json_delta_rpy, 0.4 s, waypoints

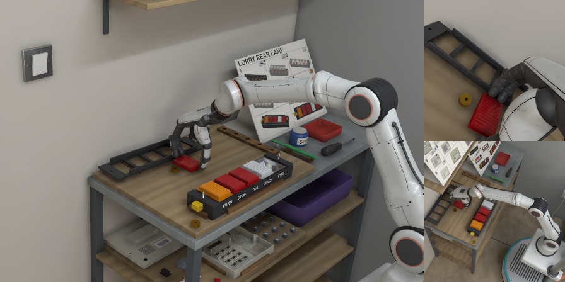R 791 87 54, 2 1 -100, 100 9 2, 79, tips 22 16 177, 34 117 178, 9 117 178, -14 57 93, -30 55 85. Camera -462 1258 969, 63 -63 -45, -68 -73 7

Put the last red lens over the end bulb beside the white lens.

{"arm": {"position": {"x": -19.6, "y": -1.1, "z": 0.1}, "thumb": {"thumb_x": 0.1, "thumb_y": -0.5, "thumb_z": 0.0}, "index": {"index_x": -0.1, "index_y": -0.6, "index_z": 0.0}, "middle": {"middle_x": -1.0, "middle_y": 0.0, "middle_z": 0.1}, "ring": {"ring_x": -0.1, "ring_y": 0.6, "ring_z": -0.3}, "little": {"little_x": -0.4, "little_y": 0.1, "little_z": 0.3}}}
